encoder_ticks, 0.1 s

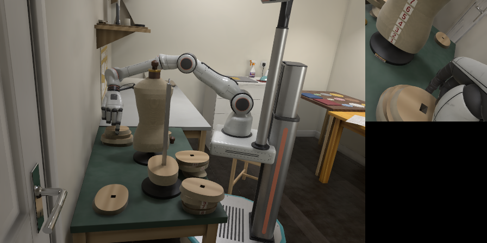R joints -6 54 57 4 102 -149, 690 186 88, 0 2 -100, -41 91 2, 56, tips 21 12 177, 21 118 178, 9 62 106, -14 57 94, -31 55 85. Torso joints 445. Base. Camera 102 1449 608, 17 -93 -32, -97 -21 8
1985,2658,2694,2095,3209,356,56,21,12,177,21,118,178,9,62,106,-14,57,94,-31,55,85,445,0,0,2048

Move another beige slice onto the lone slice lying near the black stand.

1985,2660,2695,2097,3205,355,41,23,34,175,23,96,176,9,61,102,-14,57,91,-30,56,82,445,0,0,2048
